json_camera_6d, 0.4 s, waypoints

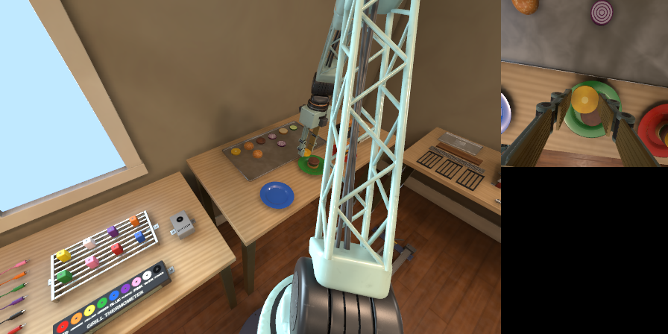R 289 -92 1055, -2 72 69, 82 -39 42, 53. Camera 765, 0 -72 -69
{"arm": {"position": [0.289, -0.092, 1.055], "rotation": [-0.575, -0.575, 0.582, 0.818, -0.389, 0.423], "gripper": 0.053}}

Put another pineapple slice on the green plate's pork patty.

{"arm": {"position": [0.303, -0.093, 1.054], "rotation": [-0.574, -0.570, 0.588, 0.819, -0.398, 0.414], "gripper": 0.053}}
